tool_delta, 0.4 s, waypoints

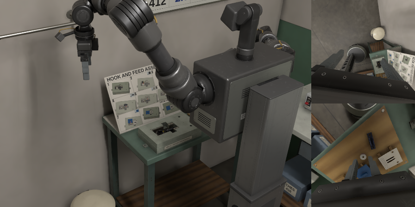R 365 1125 1812, 0 100 0, -98 0 -21, 31. L -236 622 1269, 0 100 0, -9 0 100, 110. Base. Camera 1169, 1 52 86, 100 -2 0

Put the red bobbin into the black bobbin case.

R500499523500500500500 L500500500 B500500500
